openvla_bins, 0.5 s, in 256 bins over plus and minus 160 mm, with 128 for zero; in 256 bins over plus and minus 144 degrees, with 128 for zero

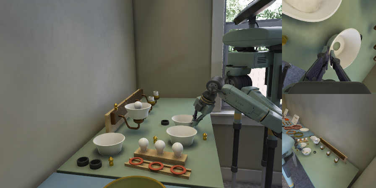R 282 151 1146, -27 79 55, -58 -59 57, 4. Base. Camera 454, -5 -98 -21

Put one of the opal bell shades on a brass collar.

121 94 130 128 128 128 0 128 128 128
